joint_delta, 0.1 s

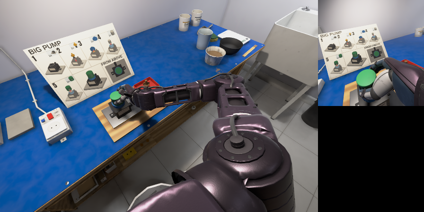R joints 51 57 -75 119 6 -54 137, 535 -134 121, 46 63 -63, 81 -59 1, 45, tips 15 10 105, 21 68 105, 5 67 105, -9 36 47, -19 35 43. Torso joints 626. Base. Camera 110 -47 579, 48 -36 -80, -60 -80 0

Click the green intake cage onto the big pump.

R503500501504505496498484t502535489i497482496m500483495r500500500l500500500 B500500500
